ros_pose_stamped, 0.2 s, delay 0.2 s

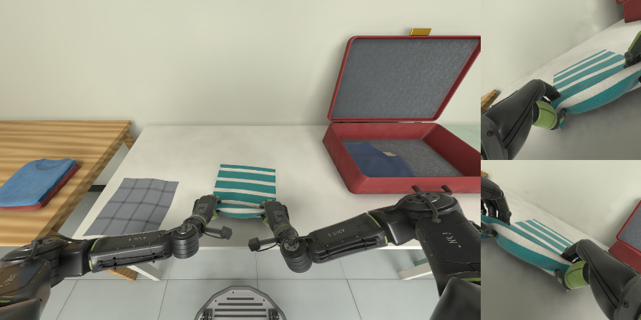R 400 -85 25, 39 21 -90, 92 -1 39, 7, tips 16 41 122, 21 63 125, 4 63 125, -13 60 123, -28 60 109. L 417 86 24, 32 -20 -93, -94 1 -33, 9, tips 16 -43 121, 21 -67 125, 4 -67 124, -13 -64 122, -28 -65 109. Base. Head 0 46. Camera 102 0 625, 70 0 -72, 0 -100 0
right_pose: {position: {x: 0.4004, y: -0.0846, z: 0.0247}, orientation: {x: 0.677, y: 0.701, z: 0.214, w: 0.069}}
right_gripper: {position: 0.0068}
right_thumb: {thumb_x: 0.0165, thumb_y: 0.0412, thumb_z: 0.1218}
right_index: {index_x: 0.0209, index_y: 0.0634, index_z: 0.1254}
right_middle: {middle_x: 0.0037, middle_y: 0.0625, middle_z: 0.1249}
right_ring: {ring_x: -0.0129, ring_y: 0.0601, ring_z: 0.1225}
right_little: {little_x: -0.0278, little_y: 0.0599, little_z: 0.1093}
left_pose: {position: {x: 0.4172, y: 0.0865, z: 0.0243}, orientation: {x: -0.680, y: 0.708, z: -0.188, w: 0.047}}
left_gripper: {position: 0.0089}
left_thumb: {thumb_x: 0.0162, thumb_y: -0.0427, thumb_z: 0.1209}
left_index: {index_x: 0.0207, index_y: -0.0665, index_z: 0.1249}
left_middle: {middle_x: 0.0043, middle_y: -0.0666, middle_z: 0.1245}
left_ring: {ring_x: -0.0130, ring_y: -0.0644, ring_z: 0.1220}
left_little: {little_x: -0.0279, little_y: -0.0649, little_z: 0.1093}
base: {forward: 0.0000, left: 0.0000, turn_left: 0.000}
head: {pan: 0.001, tilt: 0.801}

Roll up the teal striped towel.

right_pose: {position: {x: 0.4000, y: -0.0856, z: 0.0270}, orientation: {x: 0.688, y: 0.703, z: 0.178, w: 0.039}}
right_gripper: {position: 0.0000}
right_thumb: {thumb_x: 0.0156, thumb_y: 0.0387, thumb_z: 0.1224}
right_index: {index_x: 0.0210, index_y: 0.0580, index_z: 0.1243}
right_middle: {middle_x: 0.0036, middle_y: 0.0598, middle_z: 0.1245}
right_ring: {ring_x: -0.0130, ring_y: 0.0587, ring_z: 0.1215}
right_little: {little_x: -0.0278, little_y: 0.0613, little_z: 0.1093}
left_pose: {position: {x: 0.4164, y: 0.0867, z: 0.0286}, orientation: {x: -0.687, y: 0.709, z: -0.160, w: 0.018}}
left_gripper: {position: 0.0000}
left_thumb: {thumb_x: 0.0182, thumb_y: -0.0620, thumb_z: 0.1123}
left_index: {index_x: 0.0205, index_y: -0.0500, index_z: 0.1201}
left_middle: {middle_x: 0.0044, middle_y: -0.0598, middle_z: 0.1220}
left_ring: {ring_x: -0.0129, ring_y: -0.0620, ring_z: 0.1219}
left_little: {little_x: -0.0279, little_y: -0.0640, little_z: 0.1094}
head: {pan: 0.001, tilt: 0.799}
